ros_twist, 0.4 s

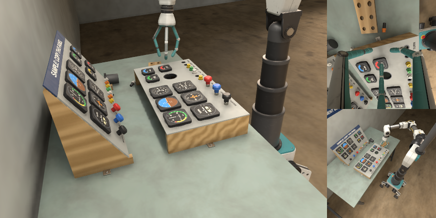R 495 -194 933, 12 10 -99, -73 68 -2, 61, tips 0 -38 199, 31 18 199, -31 18 199. Base. Camera 733 1030 1392, -14 -84 -53, -97 21 -8

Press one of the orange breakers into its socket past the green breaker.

twist: {linear: {x: -0.059, y: -0.126, z: -0.066}, angular: {x: 0.27, y: -0.39, z: -0.18}}
gripper: {position: 0.043}
thumb: {thumb_x: 0.000, thumb_y: 0.022, thumb_z: -0.002}
index: {index_x: -0.021, index_y: -0.013, index_z: 0.001}
middle: {middle_x: 0.021, middle_y: -0.011, middle_z: 0.001}
cmd_vel: {linear: {x: 0.000, y: 0.000}, angular: {z: 0.000}}
